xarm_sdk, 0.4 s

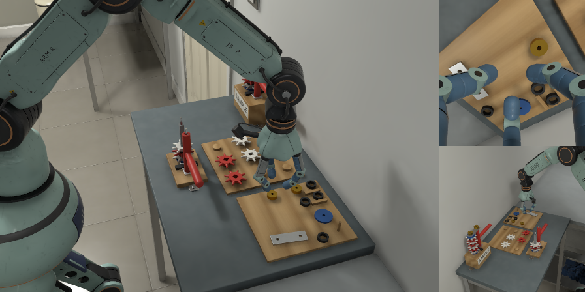R 504 -169 101, 0 1 -100, 91 41 0, 34, tips 0 -25 147, 22 12 147, -21 12 147. Base. Camera 172 -846 771, 23 76 -61, 96 -29 0
arm.set_servo_cartesian([504.0, -168.8, 101.5, 179.8, -0.3, 114.0])
arm.set_gripper_position(200)
arm.move_thumb(0.0, -24.8, 146.7)
arm.move_index(21.6, 12.4, 146.6)
arm.move_middle(-21.3, 12.3, 146.9)
base.move(0.0, 0.0, 0.0)

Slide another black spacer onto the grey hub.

arm.set_servo_cartesian([554.6, -245.8, 69.6, 179.8, 0.2, 115.0])
arm.set_gripper_position(202)
arm.move_thumb(0.0, -25.0, 146.8)
arm.move_index(21.7, 12.1, 146.7)
arm.move_middle(-21.6, 12.6, 147.0)
base.move(-0.1, 0.1, 0.0)
